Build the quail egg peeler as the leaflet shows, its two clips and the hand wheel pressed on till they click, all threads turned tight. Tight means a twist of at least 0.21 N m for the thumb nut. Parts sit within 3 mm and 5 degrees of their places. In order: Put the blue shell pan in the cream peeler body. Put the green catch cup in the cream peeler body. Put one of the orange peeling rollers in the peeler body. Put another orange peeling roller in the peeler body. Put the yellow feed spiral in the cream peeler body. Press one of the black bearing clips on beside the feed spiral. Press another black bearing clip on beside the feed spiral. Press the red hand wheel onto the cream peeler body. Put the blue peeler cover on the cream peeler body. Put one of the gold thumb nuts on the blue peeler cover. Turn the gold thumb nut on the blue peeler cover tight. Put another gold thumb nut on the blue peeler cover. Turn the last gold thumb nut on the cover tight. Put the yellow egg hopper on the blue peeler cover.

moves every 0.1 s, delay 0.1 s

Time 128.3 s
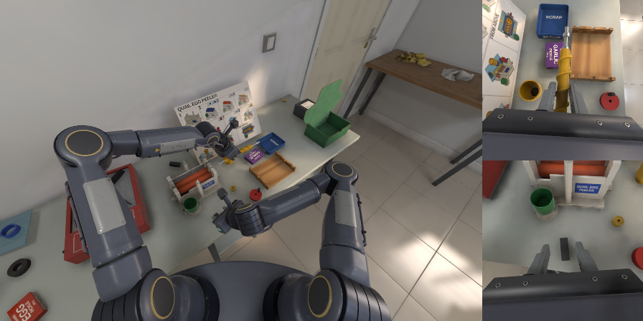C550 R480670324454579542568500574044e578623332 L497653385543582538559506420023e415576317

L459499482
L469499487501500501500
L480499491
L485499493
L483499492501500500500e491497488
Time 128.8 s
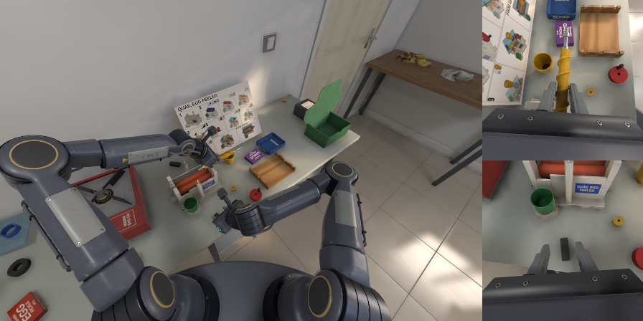C550 R480670324455579542568500574044e578623332 L478653378541582540559509420023e402572305

L474499488501500501500
L464499484502500501500
L457499481502501501500
L455499481
L461499483501500501500
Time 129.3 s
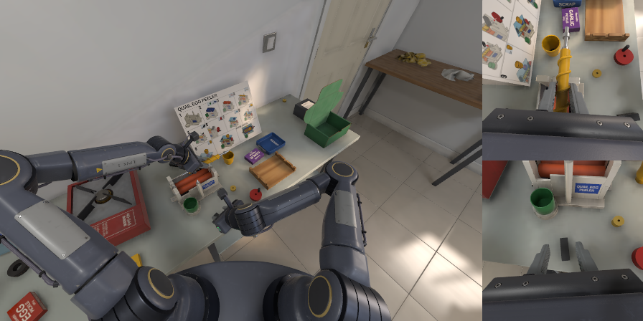C550 R480670324455579542568500574044e578623332 L461653371541581542558512420023e392570292

L472499487
L485499493501500501500
hold
L501499499
L501499499
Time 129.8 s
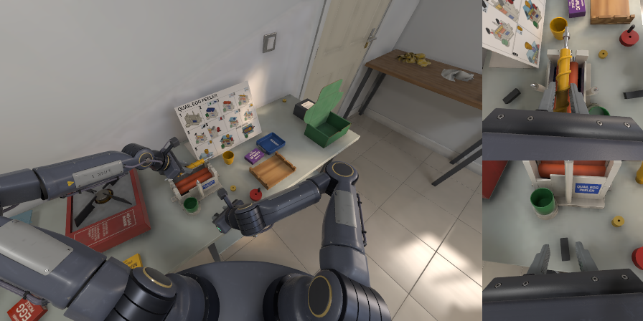C550 R480670324455579542568500574044e578623332 L448653366540581543558514420023e386571281

hold
hold
hold
L502499499
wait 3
L501504500
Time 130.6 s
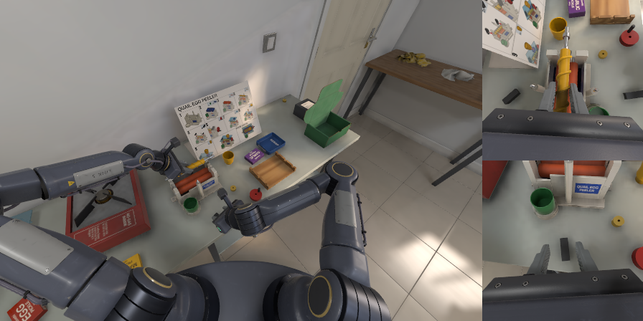C550 R480670324455579542568500574044e578623332 L448653366540581543558514420023e386571282

L502509500
L502512500
L501511500
L501510499
L501508499
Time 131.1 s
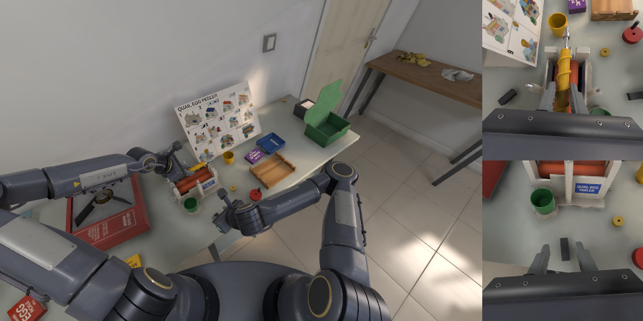C550 R480670324455579542568500574044e578623332 L449658366540581543558514420023e386573284

L501508499
L500506499
L500505499
L501506499
L501506499
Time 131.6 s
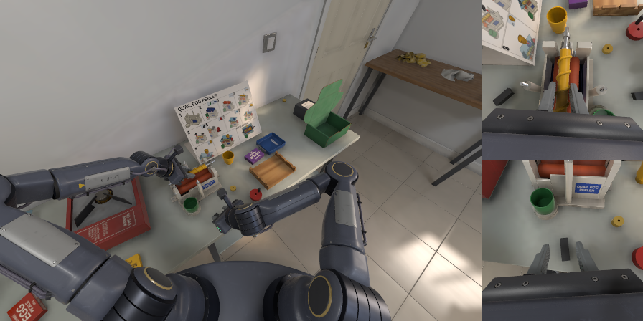C550 R480670324455579542568500574044e578623332 L449662366540581543558514420023e386575286

L501506499
hold
hold
hold
L501495498
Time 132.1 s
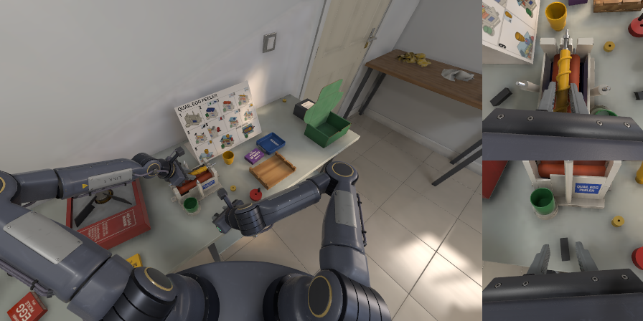C550 R480670324455579542568500574044e578623332 L449665366539582543558514420023e386576288

L501490498
L500487499
L500487499
L501491499
hold
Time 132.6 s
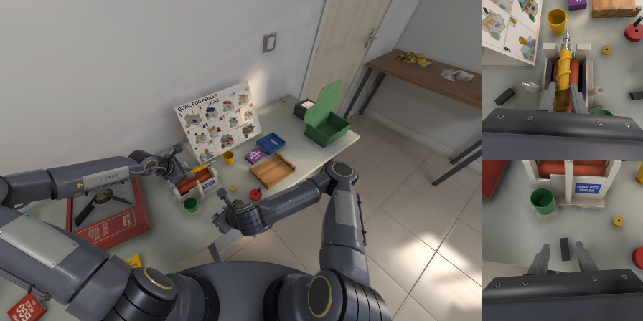C550 R480670324455579542568500574044e578623332 L449660366539581543558514420023e386574285

hold
L503501501502500498500
L504503503503500496500
L503504501502500497500
L501503500
